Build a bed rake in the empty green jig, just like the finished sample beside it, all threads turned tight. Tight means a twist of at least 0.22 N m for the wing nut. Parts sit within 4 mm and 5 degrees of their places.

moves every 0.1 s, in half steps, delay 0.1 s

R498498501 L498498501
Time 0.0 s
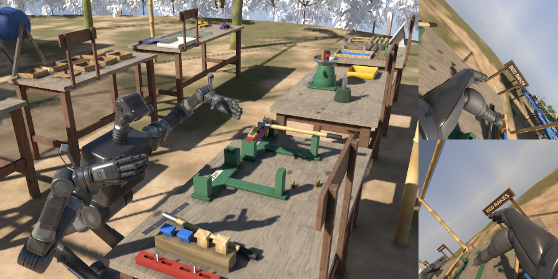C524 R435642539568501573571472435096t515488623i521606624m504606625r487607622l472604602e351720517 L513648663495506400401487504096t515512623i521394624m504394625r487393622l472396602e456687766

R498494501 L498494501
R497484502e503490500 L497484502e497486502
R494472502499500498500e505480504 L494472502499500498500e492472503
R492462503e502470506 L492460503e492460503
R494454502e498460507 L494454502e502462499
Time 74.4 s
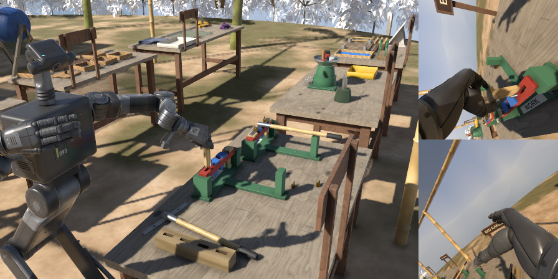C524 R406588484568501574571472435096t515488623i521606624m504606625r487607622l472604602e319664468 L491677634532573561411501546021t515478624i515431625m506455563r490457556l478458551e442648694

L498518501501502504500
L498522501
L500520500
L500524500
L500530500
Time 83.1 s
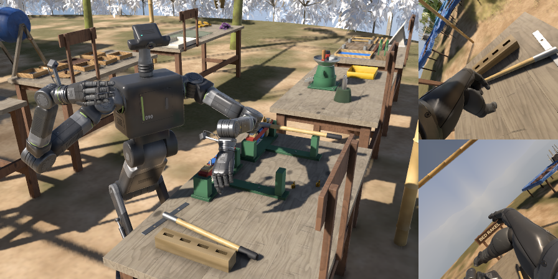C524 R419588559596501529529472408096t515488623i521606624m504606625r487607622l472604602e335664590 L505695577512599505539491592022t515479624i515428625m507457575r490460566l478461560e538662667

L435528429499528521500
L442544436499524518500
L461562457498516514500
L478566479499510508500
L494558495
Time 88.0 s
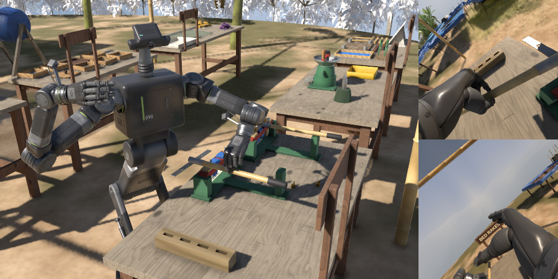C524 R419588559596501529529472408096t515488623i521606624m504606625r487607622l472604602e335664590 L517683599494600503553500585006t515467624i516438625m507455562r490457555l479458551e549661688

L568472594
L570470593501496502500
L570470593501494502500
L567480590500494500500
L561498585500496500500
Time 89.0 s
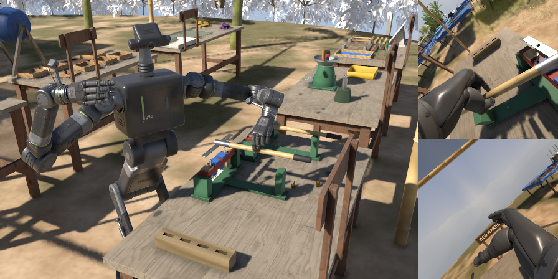C524 R419588560596501529529472409096t515488623i521606624m504606625r487607622l472604602e335664590 L545684637494600502547501589006t515467624i516438625m507455562r490457555l479458551e553653730

L500516500
hold
L500500500
hold
hold
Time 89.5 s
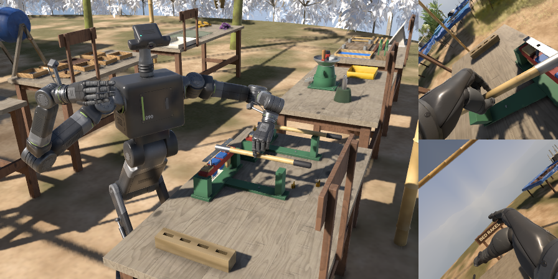C524 R419588560596501529529472408096t515488623i521606624m504606625r487607622l472604602e335664590 L545688637494600502547501589006t515467624i516438625m507455562r490457555l479458551e553654731

hold
hold
L499498498
hold
L499498498
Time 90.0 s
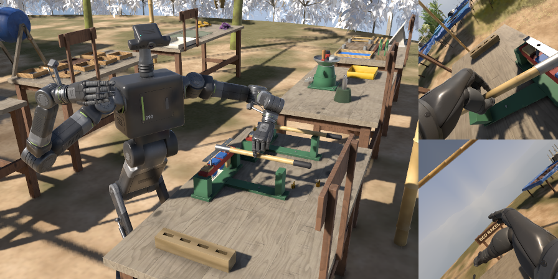C524 R419588560596501529529472408096t515488623i521606624m504606625r487607622l472604602e335664590 L545688637494600502547501588006t515467624i516438625m507455562r490457555l479458551e553654731

hold
hold
hold
L499510506500496500500t507463481
L499520508498494501500
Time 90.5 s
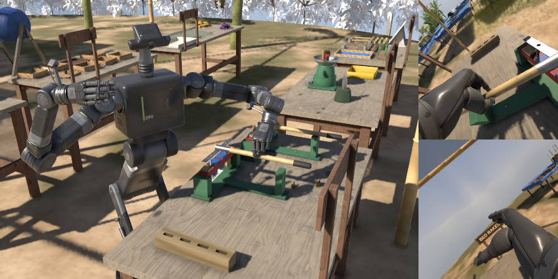C524 R419588560596501529529472408096t515488623i521606624m504606625r487607622l472604602e335664590 L545689637494600503547501589006t515467624i516438625m507455562r490457555l479458551e553654731

L501518507
L500508503498498501500
hold
hold
hold
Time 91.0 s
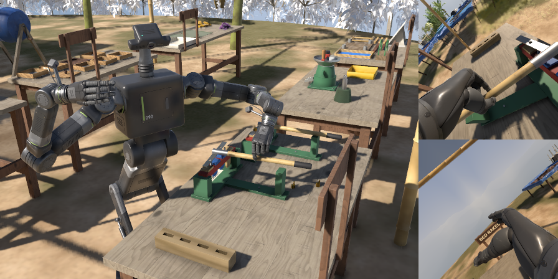C524 R419588560596501529529472408096t515488623i521606624m504606625r487607622l472604602e335664590 L545692638493600501544502590006t518468624i516438625m507455562r490457555l479458551e552654733

L500494500500506500500t503463481
L503492500499510498500
L503492500499512498500
L502494499499508498500
L500498500
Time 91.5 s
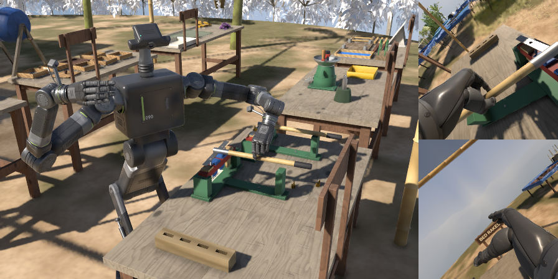C524 R419588560596501529529472408096t515488623i521606624m504606625r487607622l472604602e335664590 L545691638494600501549502587006t518468624i516438625m507455562r490457555l479458551e552655732

L500500500500502500500
hold
Lt502463481
hold
hold
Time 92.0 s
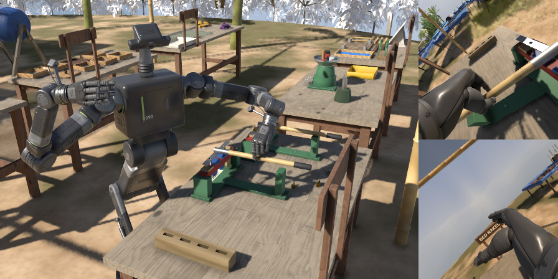C524 R419588560596501529529472408096t515488623i521606624m504606625r487607622l472604602e335664590 L545692638494600501551502586006t518468624i516438625m507455562r490457555l479458551e552655732

L501498502
L502498503
L502500506
L503500508
L502500506
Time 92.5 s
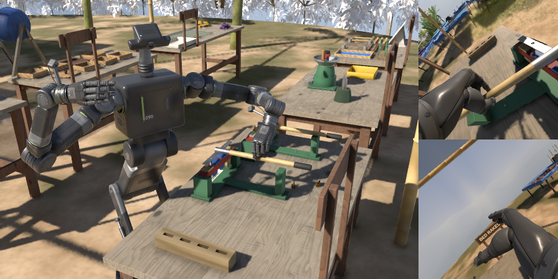C524 R419588560596501529529472408096t515488623i521606624m504606625r487607622l472604602e335664590 L546692638494600501551502586006t517467624i516438625m507455562r490457555l479458551e552655732

L502500506
L502502506
L501504504
L501506502
L501508502
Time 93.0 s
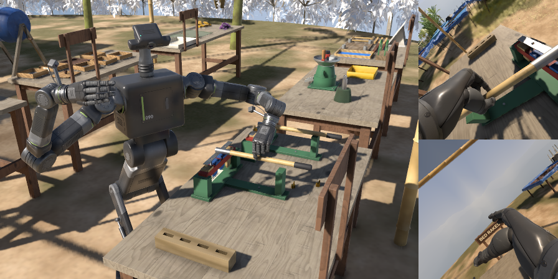C524 R419588560596501529529472408096t515488623i521606624m504606625r487607622l472604602e335664590 L546693639494600501551502586006t517467624i516438625m507455562r490457555l479458551e552654734

L501510502
L500510500
L500510500
L500510500t502463482
L500510500
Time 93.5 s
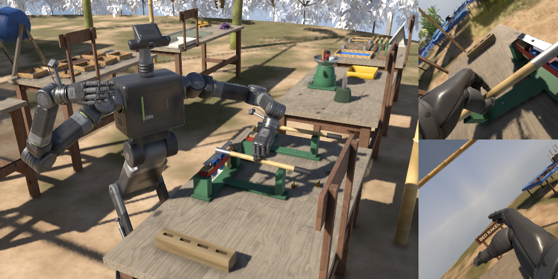C524 R419588560596501529529472408096t515488623i521606624m504606625r487607622l472604602e335664590 L546696639494600501551502586006t517467624i516438625m507455562r490457555l479458551e552655734

L500498500
hold
L500498500
hold
hold
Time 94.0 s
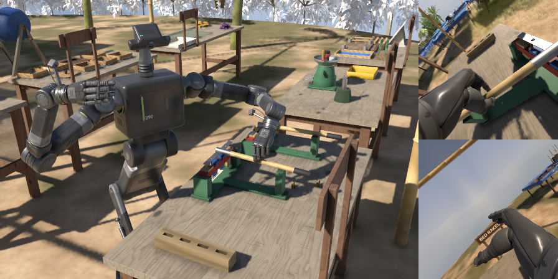C524 R419588560596501529529472408096t515488623i521606624m504606625r487607622l472604602e335664590 L546696640494600501551502586006t516467624i516438625m507455562r490457555l479458551e552655734

hold
L498486497498500497500
L495476494495500494500
L494472492494500492500
L494478492495502491500
hold
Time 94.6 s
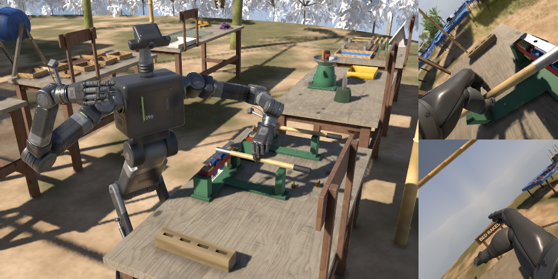C524 R419588560596501529529472408096t515488623i521606624m504606625r487607622l472604602e335664590 L546693638497600499551502586006t516467624i516438625m507455562r490457555l479458551e552655734

hold
L500500500
hold
hold
hold
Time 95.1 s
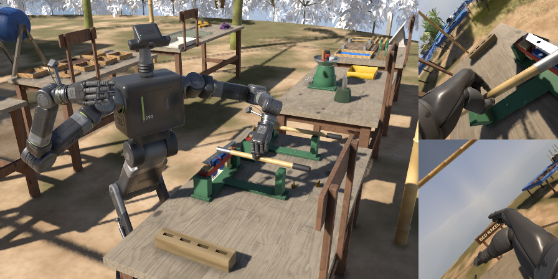C524 R419588560596501529529472408096t515488623i521606624m504606625r487607622l472604602e335664590 L545692638500600498551502586006t515467624i516438625m507455562r490457555l479458551e552654734

hold
L500502500
L500506500
L500510500
L500510500
L500510500
